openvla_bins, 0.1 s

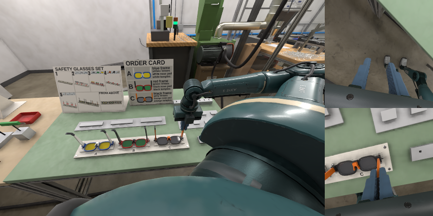R 102 92 515, -2 74 67, 100 -5 8, 5. L -525 264 295, 0 74 67, 82 -38 42, 32. Base. Head -40 42. Camera 525, 0 -74 -67

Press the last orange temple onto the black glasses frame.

128 129 129 128 128 128 0 128 128 128 128 128 128 75 128 128 128 128 128
